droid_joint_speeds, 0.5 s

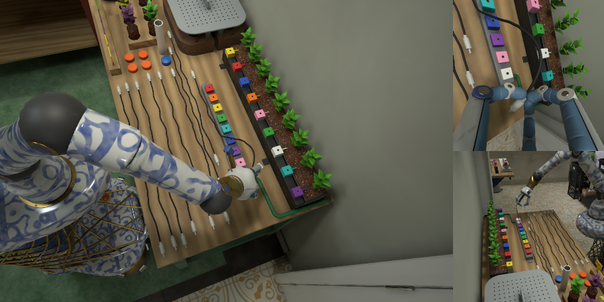R joints 32 35 0 98 63 39 -43, 622 -192 146, 62 28 -74, 67 -67 31, 1, tips 0 -12 131, 3 4 131, -7 6 131. Torso joints 505. Base. Camera 379 -404 929, 23 36 -90, 93 -35 9

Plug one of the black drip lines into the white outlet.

[0.28, 0.36, 0.39, 0.14, 1.06, 0.19, -0.60, 0.89, 0.000, 0.000, 0.000, 0.000, 0.000, 0.000, 0.002, -0.001, -0.001, 0.000, 0.000, 0.000, 0.000]
